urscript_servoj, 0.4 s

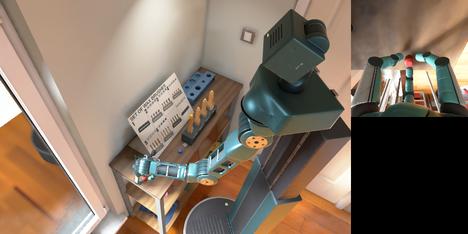R joints 19 14 77 -34 -68 -120, 458 -187 20, 0 0 -100, -30 95 0, 33, tips 0 -25 152, 22 13 152, -22 12 153. Torso joints 802. Base. Camera 406 433 1233, -11 -63 -77, -99 16 1
servoj([0.3240, 0.2381, 1.3443, -0.5905, -1.1945, -2.0882])
rq_move(198)
set_thumb([0.000, -0.025, 0.152])
set_index([0.022, 0.013, 0.152])
set_middle([-0.022, 0.012, 0.153])
set_torso([0.802])
set_base([0.000, 0.000, 0.0000])

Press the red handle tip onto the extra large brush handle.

servoj([0.3240, 0.2389, 1.3342, -0.5933, -1.1850, -2.0814])
rq_move(212)
set_thumb([0.000, -0.020, 0.152])
set_index([0.018, 0.011, 0.152])
set_middle([-0.017, 0.009, 0.153])
set_base([0.000, 0.000, -0.0001])
